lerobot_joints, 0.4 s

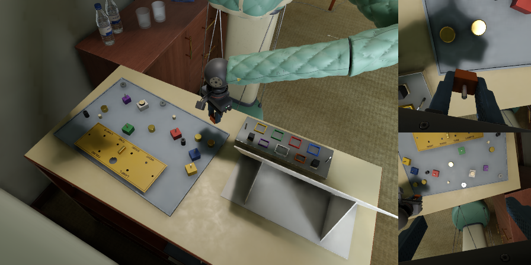R joints 115 35 -94 101 -68 97 -114, 736 -81 1365, 0 0 -100, 0 -100 0, 110. L joints 93 49 -114 119 80 -70 49, 653 200 928, 1 0 -100, -37 -93 0, 29. Torso joints 763. Camera 1184 457 1660, -49 -30 -82, -53 85 1
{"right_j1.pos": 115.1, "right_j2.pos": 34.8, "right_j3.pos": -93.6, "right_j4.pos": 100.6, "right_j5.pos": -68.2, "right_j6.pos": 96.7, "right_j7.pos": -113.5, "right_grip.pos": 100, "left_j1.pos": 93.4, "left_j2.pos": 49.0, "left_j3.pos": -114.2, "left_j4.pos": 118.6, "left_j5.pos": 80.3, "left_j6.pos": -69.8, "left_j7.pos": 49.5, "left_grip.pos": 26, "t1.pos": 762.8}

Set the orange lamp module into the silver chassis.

{"right_j1.pos": 115.3, "right_j2.pos": 34.7, "right_j3.pos": -93.6, "right_j4.pos": 100.5, "right_j5.pos": -68.0, "right_j6.pos": 96.7, "right_j7.pos": -113.6, "right_grip.pos": 100, "left_j1.pos": 95.5, "left_j2.pos": 56.7, "left_j3.pos": -115.2, "left_j4.pos": 120.8, "left_j5.pos": 80.9, "left_j6.pos": -70.5, "left_j7.pos": 48.2, "left_grip.pos": 1, "t1.pos": 760.3}
